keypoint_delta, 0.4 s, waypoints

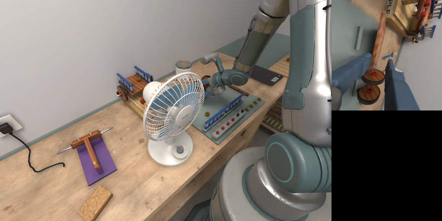R 141 524 705, -58 63 52, -39 -78 49, 38. Base. Camera 658, -3 70 71, 100 4 0

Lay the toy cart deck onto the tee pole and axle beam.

R496492555473501439472517443 B500500500
